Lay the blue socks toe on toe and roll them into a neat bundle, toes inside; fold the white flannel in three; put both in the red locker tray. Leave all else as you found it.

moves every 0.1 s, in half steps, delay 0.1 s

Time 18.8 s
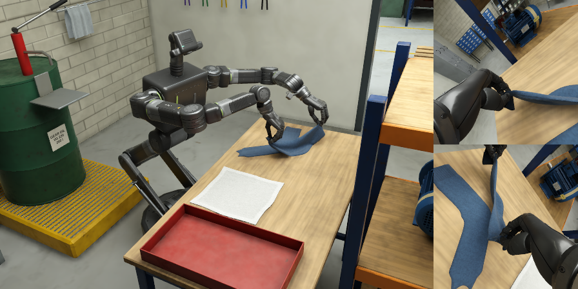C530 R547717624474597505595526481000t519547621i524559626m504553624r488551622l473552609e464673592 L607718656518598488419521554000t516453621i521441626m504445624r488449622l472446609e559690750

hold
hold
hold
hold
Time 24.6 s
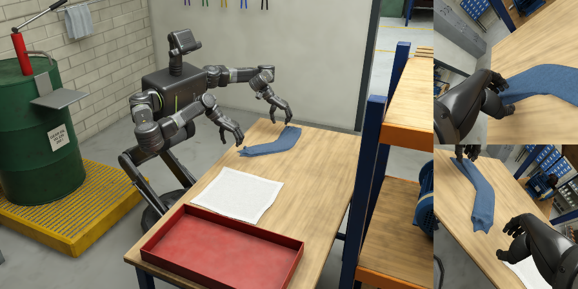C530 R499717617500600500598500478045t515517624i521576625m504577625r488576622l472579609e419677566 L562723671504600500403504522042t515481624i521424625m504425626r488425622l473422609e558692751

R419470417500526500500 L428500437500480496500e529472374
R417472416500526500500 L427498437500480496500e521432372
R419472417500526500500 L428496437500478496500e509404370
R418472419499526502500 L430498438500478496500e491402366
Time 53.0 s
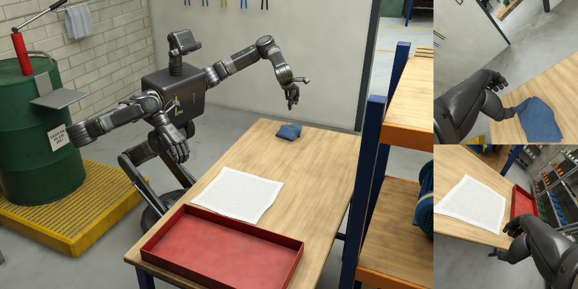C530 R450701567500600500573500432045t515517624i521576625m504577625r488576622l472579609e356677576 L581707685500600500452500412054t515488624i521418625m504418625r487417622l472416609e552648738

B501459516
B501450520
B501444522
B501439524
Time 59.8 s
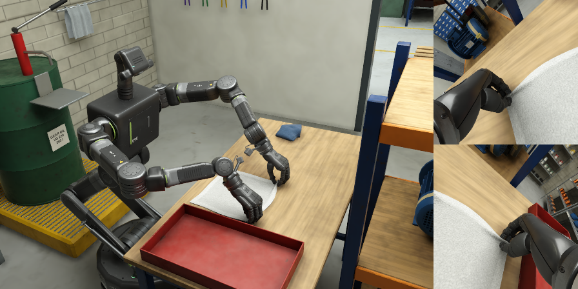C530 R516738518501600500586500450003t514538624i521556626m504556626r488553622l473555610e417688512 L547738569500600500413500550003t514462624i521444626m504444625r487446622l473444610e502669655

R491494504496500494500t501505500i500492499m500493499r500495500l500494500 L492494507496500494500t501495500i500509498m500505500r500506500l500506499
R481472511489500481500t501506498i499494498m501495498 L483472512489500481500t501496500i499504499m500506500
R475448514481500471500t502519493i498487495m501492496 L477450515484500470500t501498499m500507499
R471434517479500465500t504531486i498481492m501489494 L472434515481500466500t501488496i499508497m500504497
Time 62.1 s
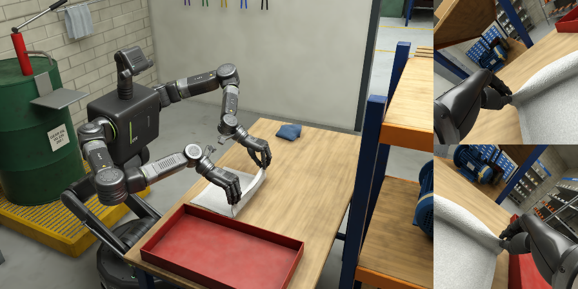C530 R499724528534592480579461454000t516540625i523553627m503552626r488547622l472549610e399688501 L529724580534592480420539546000t515460625i522447626m504448626r487453622l472451609e503662675

R466536519496500491500 L466536519496500491500
R474538516e495504497 L472536515
R481532515497500496500e513448500 L479534512497500496500
R486530515e535392511 L484532510
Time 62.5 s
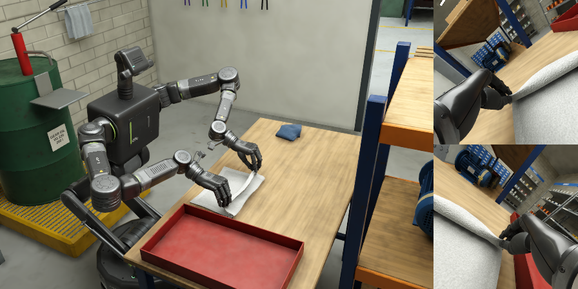C530 R494731531538590478578456455000t516540625i523554627m503552626r488547622l472549610e398688500 L524731582538590478422544545000t515460625i522447626m504448626r487453622l472451609e504668675

R487520507t503529486i496482492m502492495r500501500l500502500e536392518 L487522509499500497500t503470486i497519492m500508496r500498500l500498501
R488508501t501513494i497496498m502501498r500507500l499507500e517438511 L490508506t501486494i499504498m500499498r500493500l499493501
R489500499500500500500t499494499i497508499m501511500r499517500l499514500e504482504 L494500504t500506499i499491500m500489500r499483500l499483501
R493496501t499487500i499512499m501511499r500514500l500516500 L495494502t499513500i498488500m501489500r499479502l500482500
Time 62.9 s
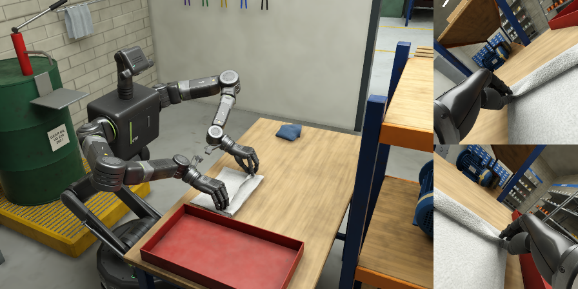C530 R491735533539589477577455455000t516540624i523555627m504554626r487552622l472553609e402673502 L522735584539589477423545545000t515460624i523446627m504446625r487449622l472446610e504670675

R495496502t499484501i499515500m500513500r501507499l500511500 L495494502t500516500i498484499m500487500r500487500l501488499
R496494504t499490501i499508500m500507500r501506500l501508500 L494494504t500510501i499492499m500493500l501495499
R496492504t500497500i499501499m500503500r500505500 L496494504t500503500i500498499r501500499
R494494504i500498499 L496492504
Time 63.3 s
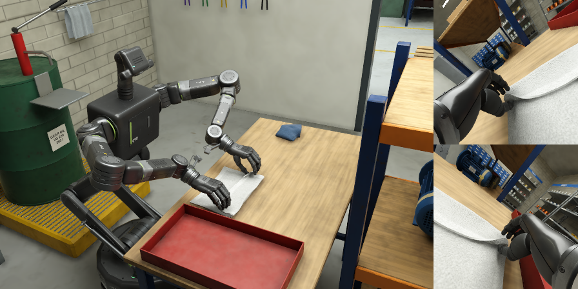C530 R491734533540589477577454455027t515526625i521568626m504568625r488566622l472569610e401673502 L521734584539589477423545545027t515474625i521432625m504433625r487432622l472431609e504670676

R485488508502500505500t500497500i500503500m500503500r500505500l500505500 L487486507503500504500t500504500i500497500m500496500r500496500l500495500
R472474515505502512500t500495500i500506500m500505500r500506500l500506500 L472472515506500510500t500505500i500495500m500494500r500494500l500494500
R468458520511502519500t500495500m500505500 L466460519511500519500e492456521
R472452515514500525500r500503500 L474454516514500525500e487444516
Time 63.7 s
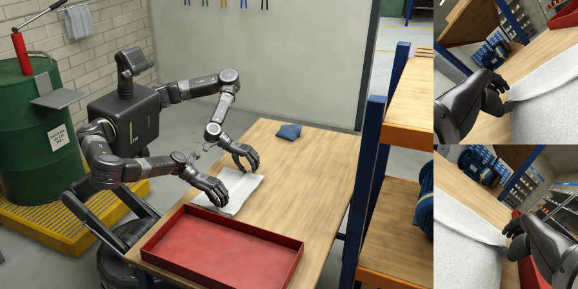C530 R487731535534592479579460453034t515523625i521572625m504571625r488571622l472574610e399668502 L518731586535592480421540546034t515478625i521429625m504428625r487428622l472426609e503665678

R478456513515500528500t500496500i500503500m500503500r500504500l500503500 L476456513515500528500t500504500i500497500m500497500r500497500l500497500
R473464518515500528500t500497500m500503500 L470464516515500528500i500497500
R458480530513500522500 L452480525513500524500
R441498542510500516500 L433498536510500516500t500501500e493482514
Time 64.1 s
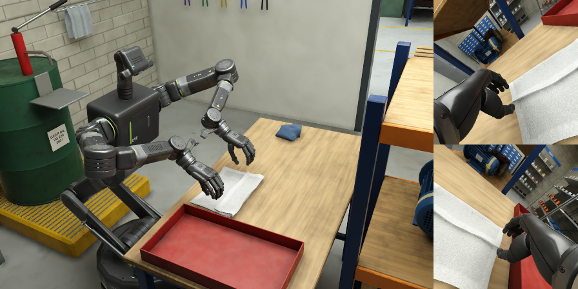C530 R481723539517598490584480450041t515519624i521575625m504575625r488576622l472577610e396660502 L511723590517598490415519549041t515481624i521425625m504425625r487425622l472423609e501656681

R428512551506500510500 L418512544506500510500e496494507
R425516552504500506500 L415516545505500507500e499498506
R442512540502500505500 L433512536e499496502
R470508521 L466508519
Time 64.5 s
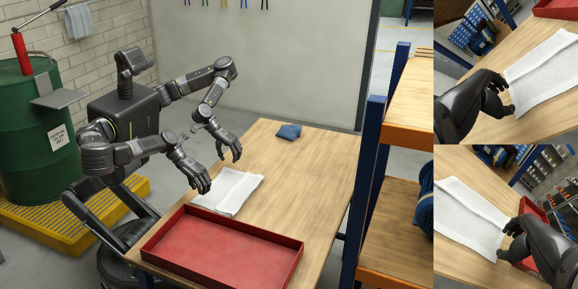C530 R466726549510599494586488450042t515518624i521575625m504576625r488576622l472577610e396660502 L495726599510599494414511550042t515482624i521425625m504425625r487424622l472423609e500655683

hold
hold
hold
hold
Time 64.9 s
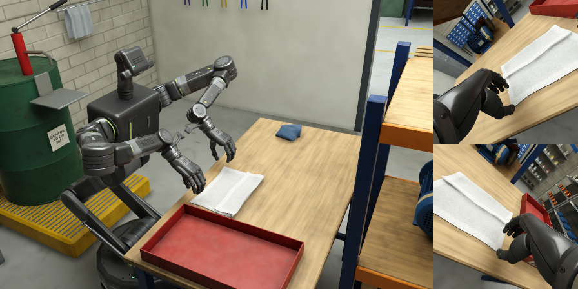C530 R464726551509599494586489449042t515518624i521575625m504576625r488576622l472577610e396660502 L493726600509599495414511550042t515482624i521425625m504425625r487424622l472423609e500655682

hold
hold
L498498499
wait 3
R499520502 L500520500500502500500
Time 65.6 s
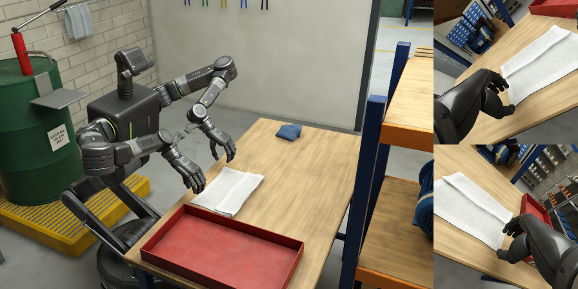C530 R464726551509599494586489449042t515518624i521575625m504576625r488576622l472577610e396660502 L492726600509599495414511550042t515482624i521425625m504425625r487424622l472423609e500655682

R499542502500502500500 L503542499
R499552502 L503552499500502500500
R500544500500502500500 L503544499500502500500
R497534501e511518501 L500534500500502500500
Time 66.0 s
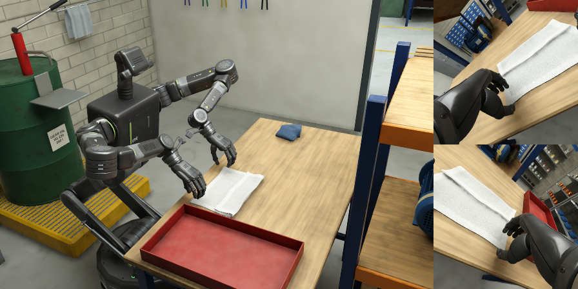C530 R465734551509599494585490449042t515518624i521575625m504576625r488576622l472577610e399665502 L493735600509599495415510551042t515482624i521425625m504425625r487424622l472423609e502661680

R497528501t500503500i500498500m500497500r500497500l500499500e507512499 L498526499t500497500i500503500m500503500r500502500l500502500
R500514500t500505500m500499500l500498500 L500514500t501495500i500502500m500501500
R502510496t501511498i500496499m500498499r500495500l500495500 L503510499t502489498i500505499m500503499r500505500l500504500
R507510495500502500500t502520496i500491499m500496499 L508510497t503480496i500509498m500505499
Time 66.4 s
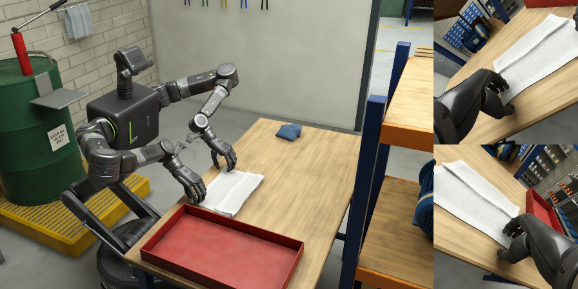C530 R464738551509599495585489449039t514520624i521573625m504574625r488573622l472576610e400666502 L493738599509599495415510552038t514480624i521427625m504426625r487426622l472424609e503663679

R508508493t503521495i500491498m500495499r500497500l500496500 L511510496t503479495i500509498r500505500l500505500
R507504495t503523493i500489497m500493498r500497500l500497500 L511506496t502478493i499511497m500507498r500504500l500505500
R504500496t502519493i499488497m500492499r500495500l500495500 L505500498t502482494i499511498m500507499r500505500l500506500
R504500497499500502500i499490498r500495500 L503500499502500501500i499509498m500505499r500504500l500505500
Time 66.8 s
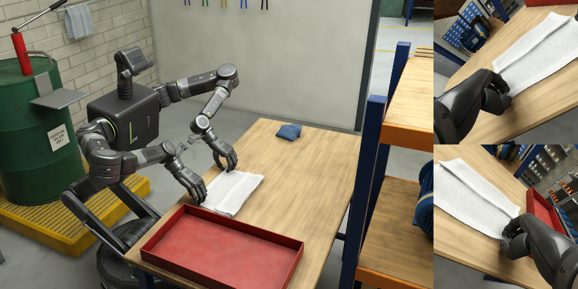C530 R466739550509599495585490448005t517545618i521562623m504567623r488569622l472571610e400667502 L495739598509599495415510552005t517457619i521438622m504435623r487432622l472430609e503664679

R504498497502500505500i500491498m500495500r500495500l500496500 L503498499503500504500t501489496i500509498m500505500r500504500l500504500
R504498496506500510500t501511496i500490497m500495499r500495500l500495500 L505498498505500512500t501489495i500511497m500505499r500505500l500504500
R507498495512500517500i500489497m500495499 L509498496511500519500t501488495l500504500
R509498496512500521500t501512495i499488497m500495499r500497500l500496500 L509498496514500521500t501487494i500512496m500504499r500504500l500504500e496484494
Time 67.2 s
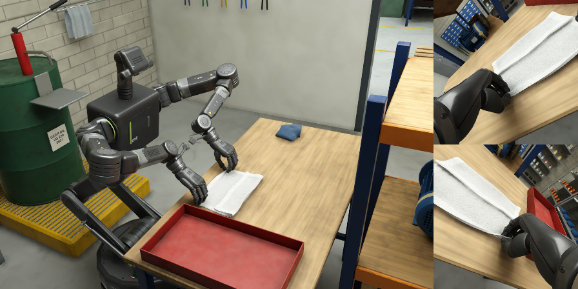C530 R467739549504600497585495448000t517546619i521561623m504561623r488562622l472565610e400666502 L496739598504600497415505552000t517455619i521439623m504440623r487438622l472436609e503662679

R509498496513500522500t501513494i499487496r500497500 L509500496514500521500t501486494i499512497m500504500e497484492
R509500496513500522500t501514494m500496499l500497500 L509500496512500521500t501486493i499513496r500502500l501502500e497490492
R510502494513500522500t502515493i500487496m500496499r500498500 L509502496513500522500t501485493i499513496m500504500r500502500l501502500e499496488
R510502494512500521500i500486496m500496499r500498500 L509504496513500522500t502483492i500514495r500502500l500502500e500498487
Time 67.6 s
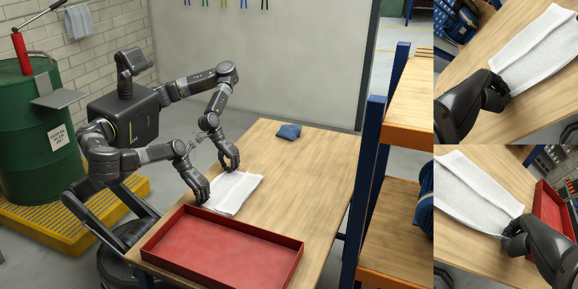C530 R469738549489599507585513448000t517546619i520560624m504559623r488559622l472561610e401664503 L497738597489599507415487552000t517455620i520440624m504443623r487442622l472440609e502660678

R509504496513500520500t502516493m500496499 L509504496513500520500m501503499r500502500l500502500
R505506498509500513500m500495499l500499500 L506504496507500513500t502482492m501503499r500502500
R501502498t501518492i499486495r500499500l500498500 L503502499504500506500m500504499l500501500
R504482496501500503500r500498500 L505482498i499514495l500501500
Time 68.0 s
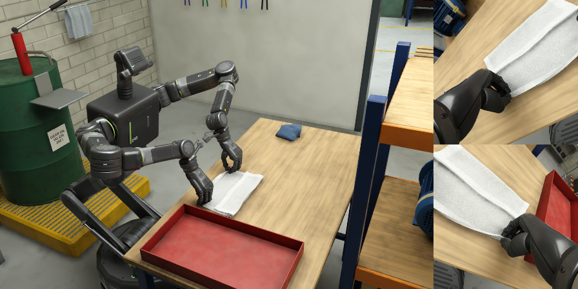C530 R470738548478597513583525450000t517545620i521559625m504557623r488557622l472559610e402664504 L498738596479597513418475551000t517456620i521441624m505444623r487444622l473442609e502659676

R510460489501500503500t501519491i499485494m501495498l501498500 L513458496501498503500t501481491i499515495r500501500l500501500
R513442487r500498500 L519440494501498503500t501481491m500504498l500502500
R510440489501500503500t502519491i500483494l500498500 L513440496501500503500t501480490i498516494m501505498r500502500
R504458496 L507460499i498517494l500502500
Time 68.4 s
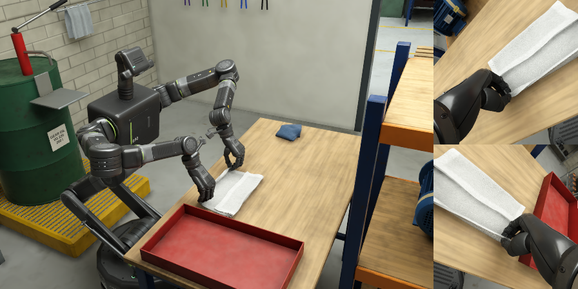C530 R472730546477596514582527450000t517546621i520560625m504557624r488555622l473557610e400660504 L501730595477596514418473550000t517455621i522441625m504445624r487445622l472444609e501656677

Rm500494498
R500498500t501520490i499482493r500499500 Lm500505498r500501500
Rm500493498l500499500 Lt502479490i499517493l500501500
Rr500499500 Lr500501500
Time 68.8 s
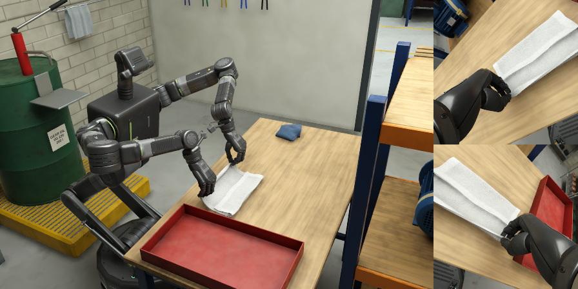C530 R473727545476596514582528450000t517546621i522560626m504557624r488554622l472556610e400659504 L502727595476596514418472550000t517455621i521441625m504445624r487447622l472445609e501655678

L497498501i500518493m500505498
R501496498i498481493m500494497r500499500 L501496498t502479489m500506498
R522486487503500504500e508492506 L522486487503500504500r500501500l500501500e497494483
R546478471505500507500 L546478474505500507500t501478489e502498470
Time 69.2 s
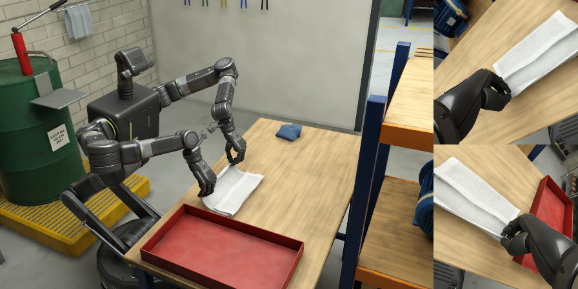C530 R473726545476596514582528450000t517546621i521560626m504556624r488553622l472555610e401659505 L502726594476596514418472550000t518455622i522441626m504446624r487448622l472446609e501655677

R559480462506500510500t502521490m501494497l500499500 L562480466506500510500e502502456
R560488461506500510500 L563490464508500511500i497518493m501506497
R559500462506500510500t502521489r500499500 L560500465508500511500r500501500
R557512466506500510500t502521489i499480492m500493497 L557510466506500510500l500501500
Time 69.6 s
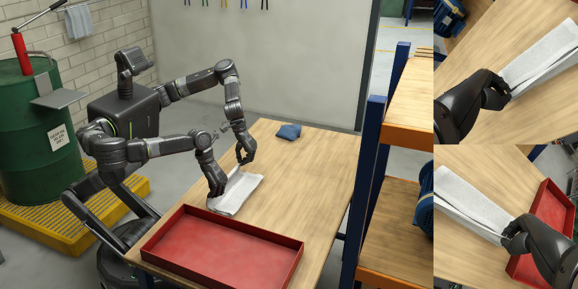C530 R485723537469593519580536451000t517547622i521561626m504556625r488553622l472554610e409660509 L514723587469593519420463548000t517455622i521441626m504447624r487449622l472447609e501657667

R548524470506500510500 L550522471504500509500t502477488i499519492
R541528476504500509500 L543528477504500509500
R532530480502500505500 L533530483504500506500
R523530485503500504500m501493497 L525530486503500504500t502478489
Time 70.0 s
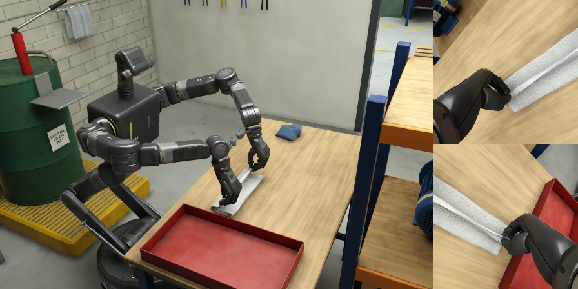C530 R495728532462590523577544453000t516546622i519561626m503556625r488552622l472554610e418666513 L524728581462590523424456547000t516455622i519441626m504447624r487449622l472448609e502663657

R514518489t501512494i501486495m501497498r499504500l500503500 L515518492t501487494i501513495m500501499r500496500l500496500
R507502495t500494500i501497498m501505500r499510500l500508500 L506502496t500504500i502501498m500493501r500490500l499492500
Rt499482502i501505499m500510500r500509500l500511500 L503494499t499517502i501493499m500487501r500484501l500486500
R501492498t498480503i500507500m500510501r500511500l500508500 L502494501t498520503i500492500m500488501r500489500
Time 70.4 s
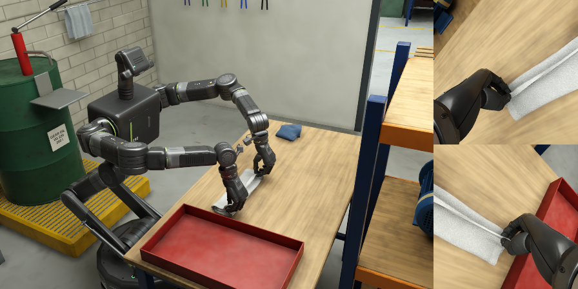C530 R498731529461589524576546454001t516543621i521560625m504559624r487558621l472559610e420668515 L527731579461589524424454546000t517457622i521441625m504442624r487443622l472442609e502666654

R503494499t499484503l501507500 L503494499r500493500l501492500
R503494499t500494501i500503500r500505500l501505500 L502494496t499506501m500498501l501496500
R503496499t500499500 L502494496t500501500l500498500
R505492498498500499500i500501500m500501500r500502500l500503500 L504492497t500501500i500499500m500499500r500498500l500497500
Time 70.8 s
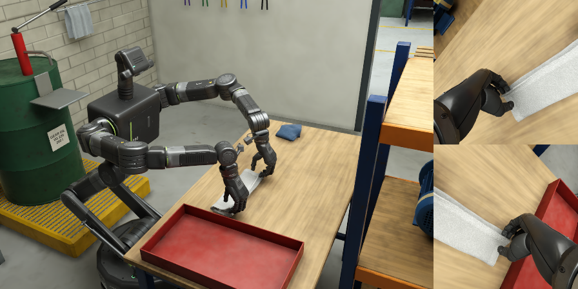C530 R499731529462589524576545454026t515526624i521567625m504567625r487567621l473568610e420668515 L528731579461589524424454546026t515474625i521433626m504433626r487433622l473431609e501666653

R518478491495500493500t500494500i500507500m500507500r500507500l500507500 L518480491496500491500t500506500i500493500m500493500r500493499l500492500
R529464481490500484500t500492500i500508500m500508500r500508500l500508500 L530466484488500483500t500508500i500492500m500492500r500492499l500492500e496482494
R527460482486500475500 L528460485484500474500r500494500l500494500
R513466491481502471500t500499500i500501500m500501500r500501500l500501499 L513464491482500469500t500501500i500500499m500500499r500500501l500501500
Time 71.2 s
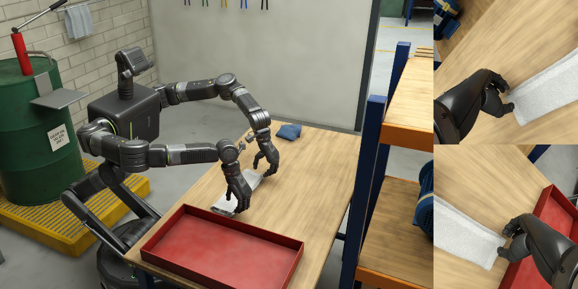C530 R504726526468593520579537452039t515520624i521574625m504574625r487574622l473576610e420665515 L533726576468593519421463548039t515480625i521426626m504426626r487426621l472424609e501662653

R490476506480500468500t500497500i500503500m500503500r500503500l500503500 L491474504482500469500t500503500i500497500m500497500r500497500l500497500
R472482520480500468500l500503500 L471484517480500468500i500497500m500497500
R448494532480500468500e444470470 L447494530480500468500
R431502544480500468500e443474471 L428502540480500468500
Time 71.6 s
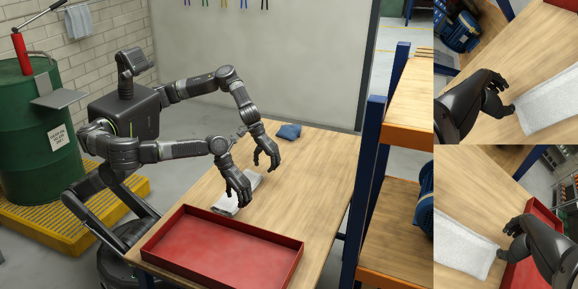C530 R502722527490599506585512448045t515517624i521577625m504577626r487577622l473579610e410659509 L532722577491599506415489552045t515483625i521423625m504423625r487423621l472420609e501656666

R421506550482500469500e448486474 L417506546481500471500
R426510550483500471500 L420510543482500473500
R454502533489500481500 L449502526488500483500e498498526
R482500513 L480500508495500493500e498496504
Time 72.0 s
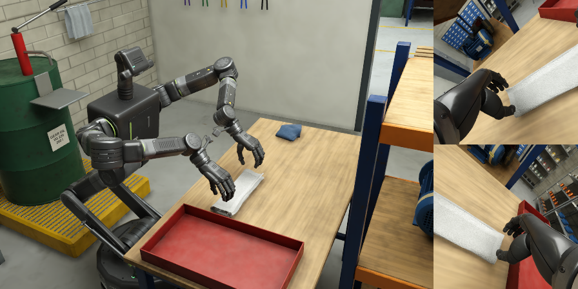C530 R488723536512599492584486448046t515517624i521577625m504577626r487578622l473580609e401657505 L517724585511599493415513552046t515484625i521423625m504423625r487422621l472420609e500654677

hold
hold
L499498502
hold
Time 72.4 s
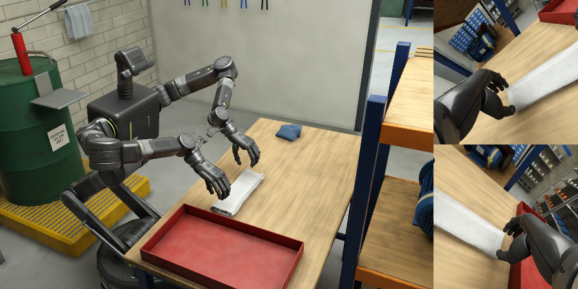C530 R488724536512599492584485448046t515517624i521577625m504577626r487578622l473580609e401657505 L516724585513599492415515551046t515484625i521423625m504423625r487422621l472420609e500653676

hold
R499496502 L498496504
hold
R499496502
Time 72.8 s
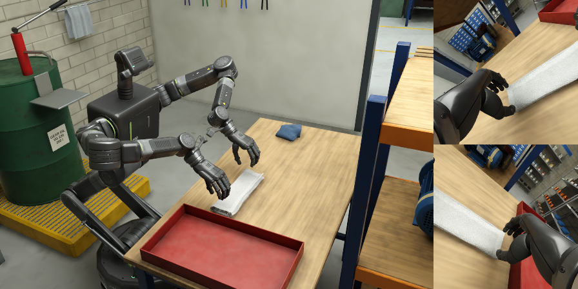C530 R488723537512599492584485448046t515517624i521577625m504577626r487578622l473580609e401657505 L516723585513599492415515551046t515484625i521423625m504423625r487422621l472420609e500653677

hold
hold
hold
R490524506 L496524509
R481550511 L494548517500502500500
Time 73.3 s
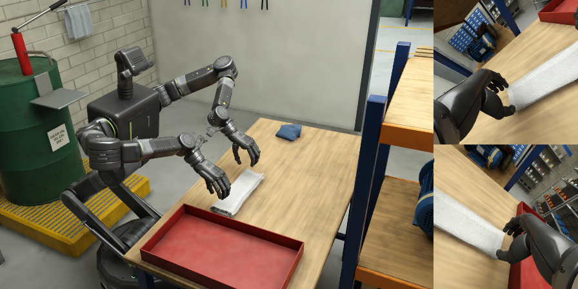C530 R487725537513599492584485448046t515517624i521577625m504577626r487578622l473580609e401658505 L516725586513599492416515551046t515484625i521423625m504423625r487422621l472420609e501654677

R480560513 L496558518
R487548509 L497548510
R493538505 L497540505e505520489
R497532501t500502500i500497500m500497500r500498500l500499500 L498532504t500498500i500503500m500503500r500503500l500503500
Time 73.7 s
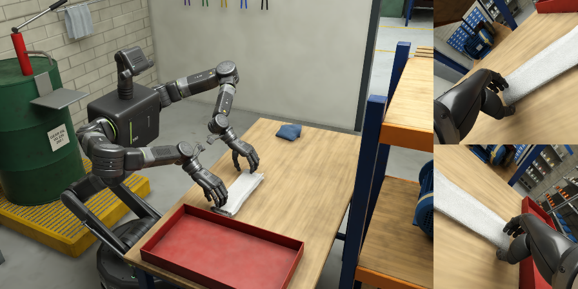C530 R485736539512599492584485448046t515517624i521577625m504577626r487578622l473580609e403664504 L516736588512599492416515552046t515484625i521423625m504423625r487422621l472420609e502660677

R501518498499502497500t500504500i500498500m500499500r500494500l500494500 L500516500t500495500i500502500m500501500r500506500l500506500
R501506498t501510499i500496500m500497499 L501506498499500497500t500497500i500502500m500502500r500502500l500502500
R502506496499500497500t501519497i500492499m500495499r500496500 L504506497497500496500t500496500i500502500r500505500l500504500
R504504496497500496500t501519496i500490499m500494499r500498500l500498500 L505506498497500496500t501489498i500506499m500504499l500504500
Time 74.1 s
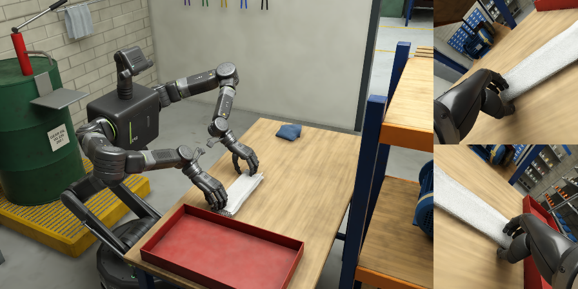C530 R485738539514599491584483448032t516527623i521574625m504574625r487572622l473574609e404666504 L516737588514599491416517552042t515482625i521425625m504425625r487427621l472424609e503661676

R504502497497500496500t502521493i500486497m500492498r500497500l500497500 L505506498498500495500t502479495i500511498m500506498r500504500
R503502499497500496500t502516495i500487497m500492499r500495500l500495500 L505506498498500495500t502477494i500511498m500506499r500503500l500503500
R501502498498500495500i500490498m500493500r500494500l500494500 L503502499496500494500t502478493i499514497m500508499r500503500l500503500
R498502499496500494500t501509497i499490497m500494499r500495500l500495500 L500500500496500494500t502483494i499513497m500508499r500504500l500504500
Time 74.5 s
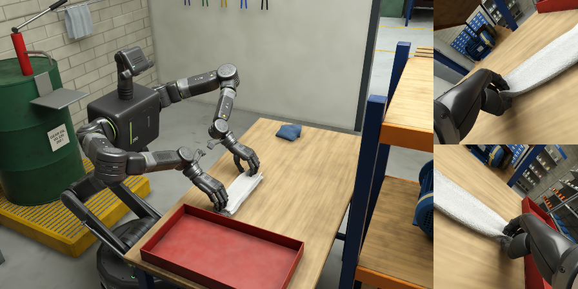C530 R487738538518598489583479448008t517543619i521565624m504567624r487567622l473569609e404667504 L518738587518598489417521552010t517459619i521434624m504432624r487432621l472429609e503663676

R501502498496500494500i499490498m500494499r500496500l500496500 L500502500496500494500i500512497m500507499r500504500l500505500
R504502497495500493500t501512496i499488497m500493499r500497500l500497500 L503502499496500494500t501489496i500513497m500506499r500505500l500505500
R502502496495500493500t501513495i500487497m501493499r500497500l500497500 L504502500496498491500t501488495i500513496m500506499r500504500l500504500
R501502498494500490500t501515494i500486496m501493498r500497500l500497500 L504504500494498490500i499514496m500506499r500504500l500503500
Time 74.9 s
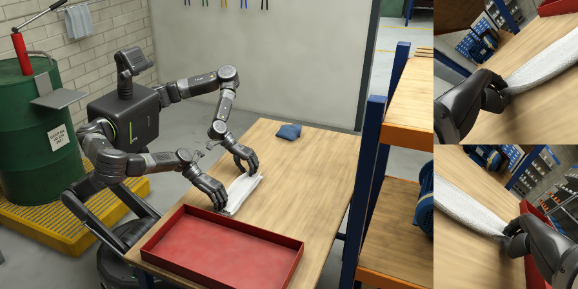C530 R487738537523596486582473449006t517544620i521564625m504564624r487562622l472564609e404668504 L518738587523596486418527551003t518456619i521437624m504437623r487437621l472435609e503665676

R502504496493500487500t502516493i500484495m500492497r500497500l500497500 L503504499493500487500t500487495m500506499r500503500l500503500
R504504497491500487500 L503504499491500487500i500515496r500503500
R502502496494500490500t501516493m500492498r500498500l500498500 L503504499494500490500t501485494i500515495m500506498l500503500
R504502497496500494500i499483494 L504504500496500494500t501485493i500516495m501507498r500502500
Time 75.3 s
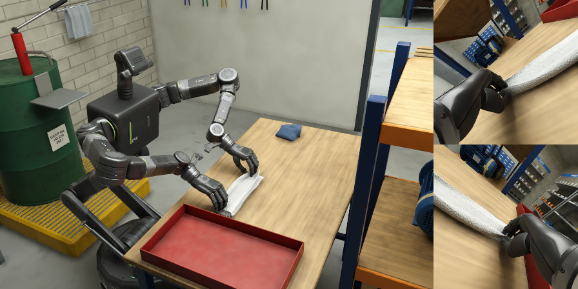C530 R488738537531593481579463451004t517544620i522564625m504563625r487559622l472561609e405671504 L519738586531593480421537549002t518455620i521437625m504439624r487441621l472439609e504668677

R502504496t501517492m501492497r500498500 L504504500t500484493r500502500l500502500
R502504496i498482494m501491497l500499500 L504504500i499517495r500502500
R502504496 L504504500t500483492i499517494m500507498r500502500l500502500
R502500496501502503500i499482494l500499500 L503500499502500501500e499492493
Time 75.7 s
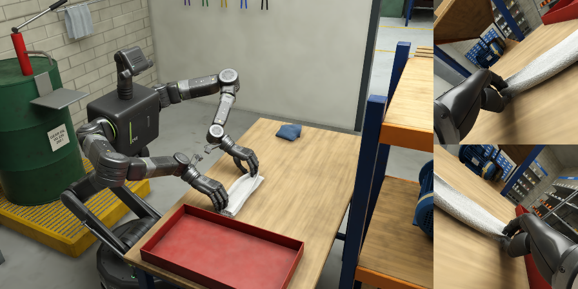C530 R489738536532593480579462451004t517544620i520564626m504562625r487558622l472560609e405671504 L520738586532593480421538549001t518455620i521438625m504440624r487443621l472441609e504669676

R504484496504502509500t502518492r500499500l500499500 L508484497507500508500i499518494m500508498r500501500
R511466492510500516500 L512466495510498516500r500501500l501501500
R514448489513500520500i499482494e492446507 L514448494513498520500t501482491r500501500
R513440491513500520500i499481493m500491496r500498500l500499500 L513442493513500522500t501480491i500519493m500507497r500502500l500502500
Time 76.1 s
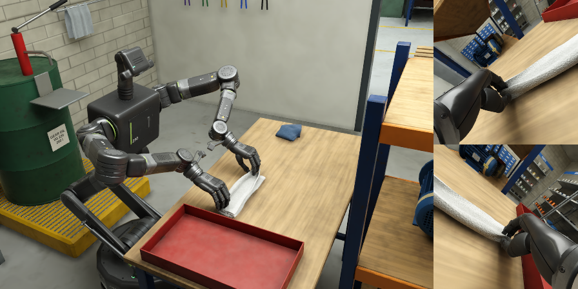C530 R491733535523596485582473449004t517544621i521564626m505561625r487557622l472559609e404665504 L522733585523596486418527550001t518456621i520438626m504442625r487445621l473442609e503662676

R516434490513500522500t502519491 L516432490513500522500m500507497
R520432487514500525500 L520432487515500523500e483450485
R525426486514500525500 L523428485514500525500t500480490m501508497r500501500l500501500e483450480
R522432487515500523500i498481493 L523430485514500525500i498520493
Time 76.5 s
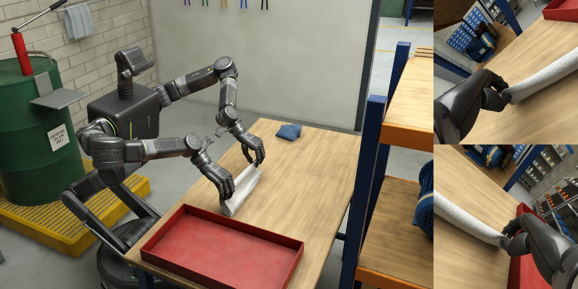C530 R494719533507600495585492447004t517544621i522564626m504561625r487556622l472558609e404655507 L526720582507600496415508552000t519455621i522438626m504443625r487446621l472444609e500651674

R513456493511500514500l500499500 L512454490r500501500
R503482499 L501482498504500506500t500479490l500501500
Rt502520490m500491497 Li499520492r500501500
L499498502500500500500t501478489i499521492m500507496r500501500l500501500
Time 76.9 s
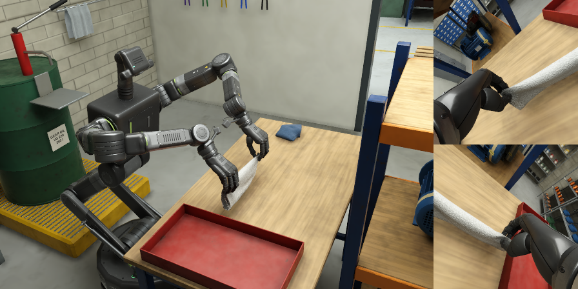C530 R496714532500600500585500447003t517543621i521563626m504560625r487556622l472557609e405653509 L527714581500600500415500552000t518456622i521438626m504444625r487447621l472445609e499648672

hold
Rt502521490i500481493 Lr500501500
Rr500499500 Lm501508497
R498500499 L497502501
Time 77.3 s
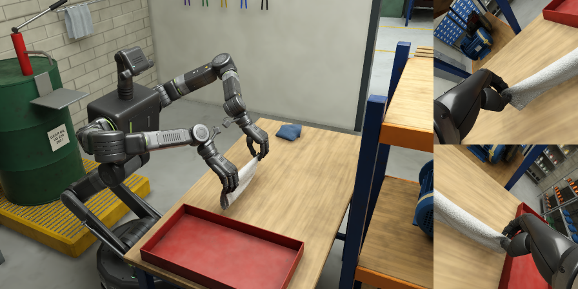C530 R496714532500600500585500447003t517543621i522563626m504560625r487556622l472557609e404653509 L527714581500600500415500553000t518456622i521438626m504444625r487448622l472446609e499648672

Ri498481493m501491496 Ll500501500
hold
R497498501 Lt501477489
hold
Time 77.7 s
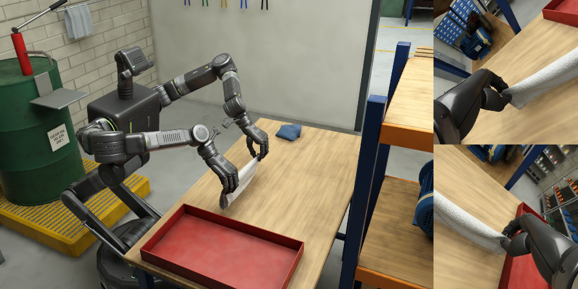C530 R496714531500600500585500447003t517543621i521563626m504560625r487555622l472557609e404653509 L527715581500600500415500553000t518456622i521439626m504444625r487448621l472447609e499649672

hold
Li499522492m500508496
Lr500501500
hold
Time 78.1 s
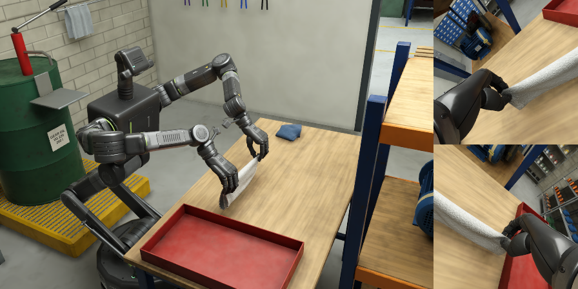C530 R496714531500600500585500447003t517543621i520563626m504560625r487555622l472557609e404653509 L527715581500600500415500553000t518456622i520438627m504444625r487449622l472447609e499649672

Ll500501500
hold
hold
hold
